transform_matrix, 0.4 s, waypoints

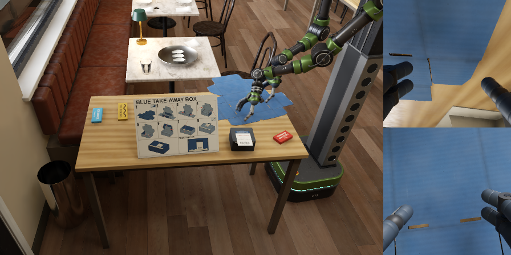R 443 -34 51, 47 4 -88, 9 -100 0, 80, tips 0 -49 146, 12 48 147, -12 48 147. L 632 109 46, 47 4 -88, -9 100 0, 80, tips 0 49 146, 12 -48 147, -12 -48 147. Base. Camera 1266 1472 1173, -18 -74 -65, -98 21 3
right matrix: 0.879 0.088 0.469 0.443 0.078 -0.996 0.041 -0.034 0.470 0.001 -0.882 0.051; gripper: 0.080; thumb: 0.000 -0.049 0.146; index: 0.012 0.048 0.147; middle: -0.012 0.048 0.147
left matrix: -0.877 -0.089 0.472 0.632 -0.077 0.996 0.045 0.109 -0.474 0.003 -0.880 0.046; gripper: 0.080; thumb: 0.000 0.049 0.146; index: 0.012 -0.048 0.147; middle: -0.012 -0.048 0.147
base: 0.000 0.000 0.000

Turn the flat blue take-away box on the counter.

right matrix: 0.879 0.088 0.468 0.443 0.078 -0.996 0.040 -0.037 0.470 0.001 -0.883 0.017; thumb: 0.000 -0.050 0.146
left matrix: -0.878 -0.089 0.471 0.630 -0.077 0.996 0.044 0.109 -0.473 0.002 -0.881 0.017; thumb: 0.000 0.050 0.146
